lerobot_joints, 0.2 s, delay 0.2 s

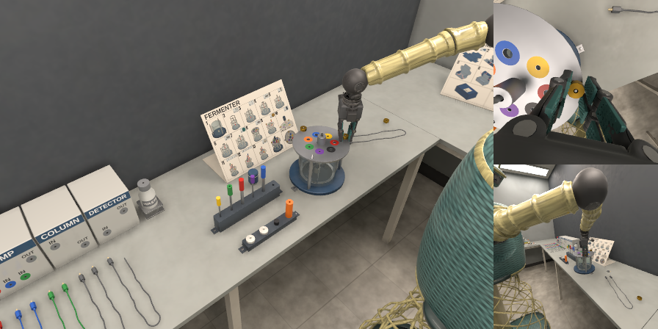R joints 110 46 60 114 -83 -71 -77, 675 -191 201, 0 0 -100, -65 -76 0, 23. Torso joints 724. Base. Camera -34 775 1112, 60 -42 -68, -59 -80 -3
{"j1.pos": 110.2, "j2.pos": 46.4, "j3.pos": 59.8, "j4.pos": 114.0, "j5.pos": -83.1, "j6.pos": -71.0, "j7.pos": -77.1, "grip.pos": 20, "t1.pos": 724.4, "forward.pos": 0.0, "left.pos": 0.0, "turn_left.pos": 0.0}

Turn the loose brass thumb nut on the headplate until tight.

{"j1.pos": 112.1, "j2.pos": 45.8, "j3.pos": 57.5, "j4.pos": 114.0, "j5.pos": -81.8, "j6.pos": -69.4, "j7.pos": -31.1, "grip.pos": 0, "t1.pos": 723.8, "forward.pos": 0.1, "left.pos": 0.0, "turn_left.pos": 0.0}
